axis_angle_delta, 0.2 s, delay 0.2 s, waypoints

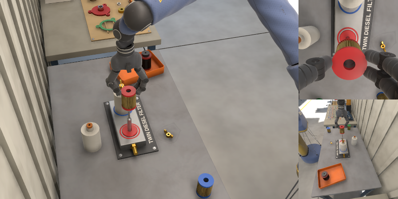R 649 -645 255, -1 1 -100, -98 21 1, 49, tips 0 -36 176, 15 35 178, -15 36 178. Base. Camera 1035 263 1164, -33 -63 -70, -89 46 1

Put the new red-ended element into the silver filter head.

position: 0.1 -0.1 -6.7; rotation: 0.93 0.14 -0.33 0.1; gripper: 3.5; thumb: 0.0 1.1 -0.3; index: 0.0 -0.7 -0.1; middle: 0.0 -0.9 -0.2
base: 0.0 0.0 0.0
